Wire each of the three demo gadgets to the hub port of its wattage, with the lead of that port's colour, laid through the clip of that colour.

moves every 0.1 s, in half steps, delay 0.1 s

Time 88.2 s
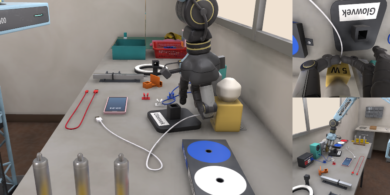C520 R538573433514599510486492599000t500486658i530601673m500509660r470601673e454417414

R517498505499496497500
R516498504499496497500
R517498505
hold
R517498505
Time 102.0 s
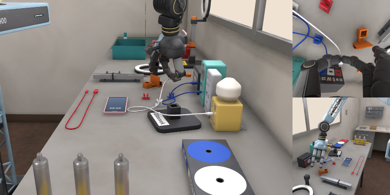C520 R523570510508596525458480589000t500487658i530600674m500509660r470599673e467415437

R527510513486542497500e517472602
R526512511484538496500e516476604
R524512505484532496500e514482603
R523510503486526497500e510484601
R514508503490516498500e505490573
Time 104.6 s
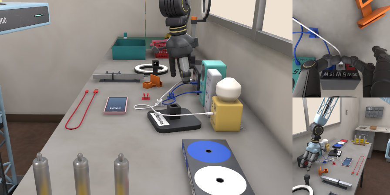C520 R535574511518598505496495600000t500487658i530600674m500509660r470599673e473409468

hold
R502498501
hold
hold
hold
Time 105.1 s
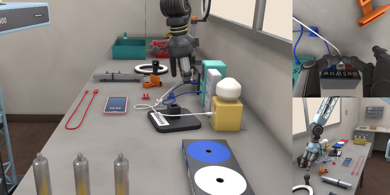C520 R536574511518598505496495600000t500487658i530600674m500509660r470599673e473409467

R501498503
R502498505
R502498505501498498500
R505500504
R507500503500496500500
R510500502500494500500
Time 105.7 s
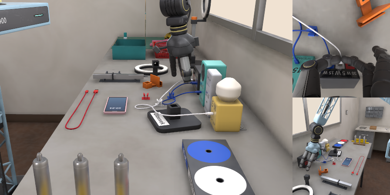C520 R536573511518598506495495600000t500487658i530600674m500509660r470599673e473409468

R512498503500494500500
R514498503500496500500
R516500502500496500500
R519500501
R519498501501496498500
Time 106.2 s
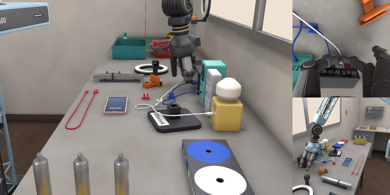C520 R538573511517598506491496600000t500487658i530600674m500509660r470599673e473411465

R519498501501496498500
R521500502
R519500501
hold
hold
R511498500t500505498m500492496r500500501
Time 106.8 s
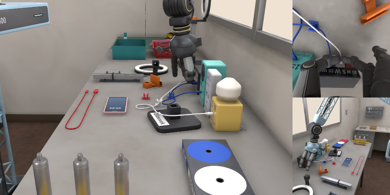C520 R538573511517598506490496599000t500487657i530600674m500509660r470599673e474412465

R504500500t500504499i500499501m500494497r500499501
R500500500t500501499m500498499r500499500
R498500499500498500500t500499500i500500499m500501500
R496500498i500500499r500501499
R496500498t500498500
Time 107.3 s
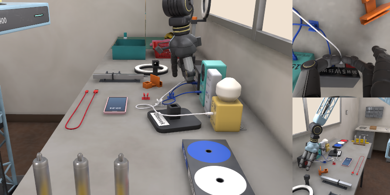C520 R538573511518598507489495599000t500487657i530599674m500509660r470598674e473411465

R496500500t500498500i500501500m500502500
R496500500t500496500i500510495m500505500r500511494
Ri500511494r500514492
Ri500514491r500517490
Ri500513491r500514490
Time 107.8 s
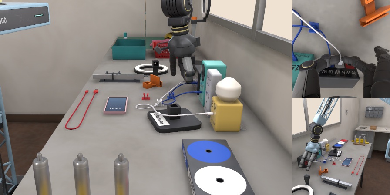C520 R537573511518598507489495599007t500484657i530607670m500514660r470607669e473410465

Ri500511492r500510493
Ri500508494r500507494
R500494500i500506495e501496492
R500482500t500500501r500501499e501484492
R501468498i500503498r500505496e501470498
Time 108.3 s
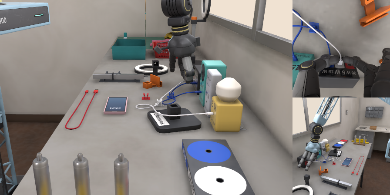C520 R537573511518598506489495599009t500483657i530622659m500515660r470621660e473410464

R500456500r500505496e498458499
R499446502e495452496
R500448500e495452496
R500454500e498456499
R500460500e500458500
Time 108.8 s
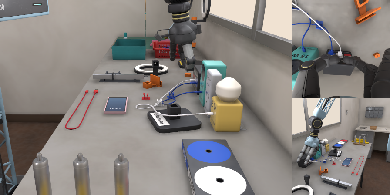C520 R537561511518598507489495599009t500483658i530625657m500515660r470624658e472399464

R498460499e500458500
R498458499e500458500
R500456500e500458500
R500458500e500458500
R500460500e502460501
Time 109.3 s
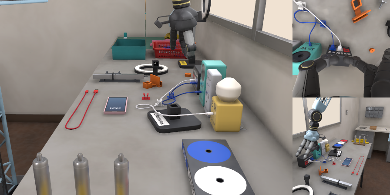C520 R537550511518598507489495599009t500483658i530625657m500515660r470623658e472388464

R500460500e502460501
R500460500e502460501
R500460500e500460500
R500460500e500460500
R500468500e504464502
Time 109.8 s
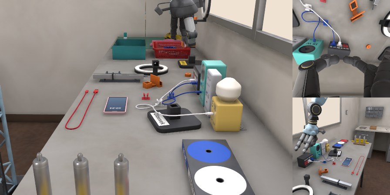C520 R537539511518598507489495599009t500483658i530625657m500515660r470623658e472377464

R500480500e507476505
hold
hold
hold
hold
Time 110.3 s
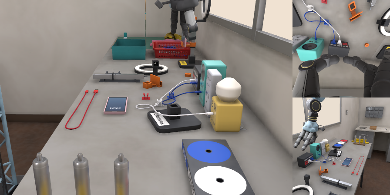C520 R537535511518598507489495599009t500483658i530625657m500515660r470623658e473372464

hold
R474506496500490500500
R445512493500480500500
R415520487500472500500
R399524487500466500500
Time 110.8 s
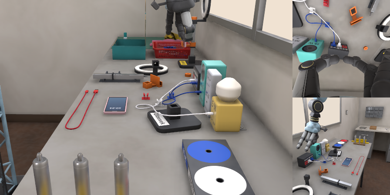C520 R532536510517598508482495598009t500483658i530625657m500515660r470623658e472371464

R397526488500464500500
R403522488499464502500
R420518489499472502500
R449514492499482502500
R466510499499488502500
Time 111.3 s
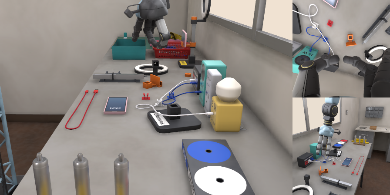C520 R507542507514598513453495588009t500483658i530625657m500515660r470623658e469364476

R471510497499492502500e496494572
R472506495500492500500e494494584
R474506500500492500500e493498564
R476506496498492499500e496502542
R475506492498490499500e497502529
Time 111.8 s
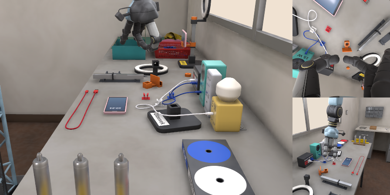C520 R499544507513598514445495584009t500483658i530625657m500515660r470623658e468363493

R472506495500490500500
R450514495499482502500e500508537
R426518491500474500500e499514565
R405524489500466500500
R394532489498460499500
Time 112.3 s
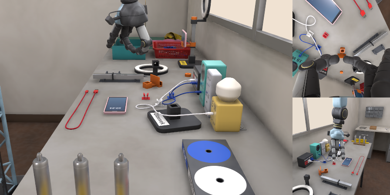C520 R488547505510598516434495575009t500483658i530625657m500515660r470623658e467364504

R391540488498458499500t500503500m500497500
R392548488500456500500t500502499i500499501m500497498r500500499
R396552490499454502500t500501500i500500499m500499500r500501498
R400558491497454501500i500500499m500499500r500502498
R411554496498460499500t500502499i500498501m500497499r500502498
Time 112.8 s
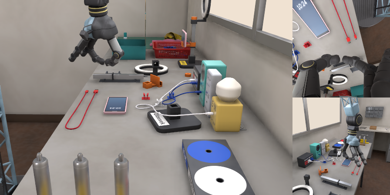C520 R459558502503598519410495543005t500484658i530624657m500513659r470621661e471381527

R432542498500468500500t500499500i500503497m500500501r500505496
R456526497500480500500t500502499i500504497m500498499r500503497
R479512498t500501501i500503497m500501501r500505496
R494502500499498502500t500501500i500505496r500505496
hold
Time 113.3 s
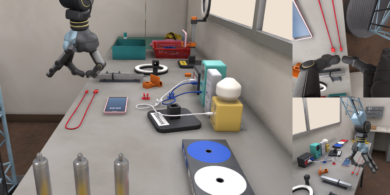C520 R444567501499598518402495520003t500485657i530622660m500512660r470621661e474400541

Rr500503497
R501508498
R500524496
R499542491500498500500
R501554487
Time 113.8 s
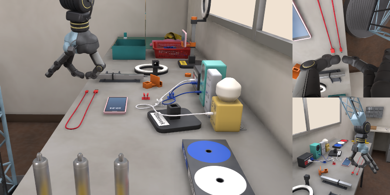C520 R444569501498598518402494520004t500486658i530624657m500512660r470625657e474402541

R500552489500498500500
R499542491
R500530496
R501522498
R500516500
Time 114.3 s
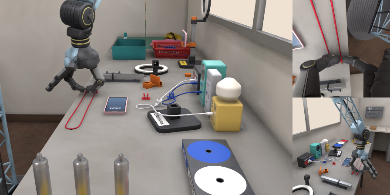C520 R444582498498598518402494518004t500486658i530624657m500512660r470625657e479418541

R498508499
hold
Rt500499501
Rt500499502
hold
R498502504
R500500506
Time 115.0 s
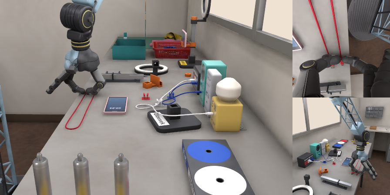C520 R444583498498598518402495518003t500486657i530624657m500512660r470625657e479419542

R498502510t500499503
R499504508
R500504506
hold
hold
